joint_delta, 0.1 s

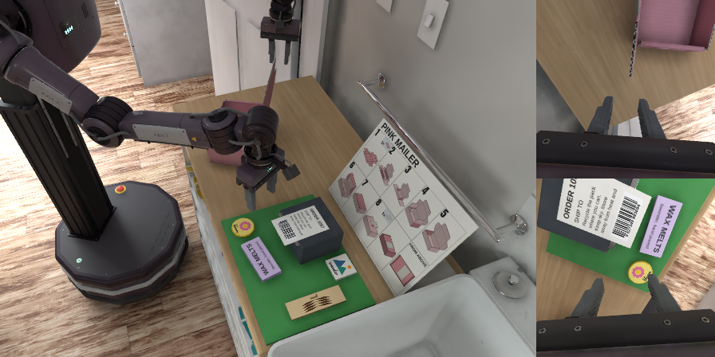R joints 51 4 6 54 -11 -105 -148, 672 -276 135, 0 -1 -100, -47 -88 1, 60. L joints 106 25 -122 61 -73 28 -143, 619 235 177, -2 -5 -100, -100 -3 2, 34. Torso joints 750. Base. Camera 810 -889 885, -13 66 -74, 98 20 0

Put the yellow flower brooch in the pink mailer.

R402495525602479494496519 L500500500499500500500500 B500500500
